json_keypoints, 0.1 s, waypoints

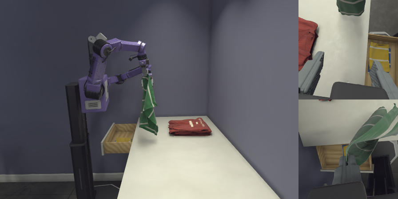R 431 -41 1331, 14 26 -96, -12 -95 -28, 2. L 480 243 1201, -8 -61 -79, -98 18 -4, 79. Base. Camera 282 -1547 1456, 11 97 -21, 99 -12 -3
{"right": {"points": [413.4, -72.0, 1445.5, 431.8, -30.5, 1333.9, 429.3, -51.4, 1327.8]}, "left": {"points": [489.3, 316.4, 1295.5, 431.1, 252.6, 1198.6, 528.2, 234.4, 1202.8]}, "base": [0.0, 0.0, 0.000]}

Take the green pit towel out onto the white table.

{"right": {"points": [405.7, -59.8, 1454.2, 429.4, -35.0, 1338.8, 427.0, -54.6, 1335.8]}, "left": {"points": [486.8, 350.2, 1240.9, 428.9, 273.4, 1153.8, 526.9, 260.5, 1156.1]}}
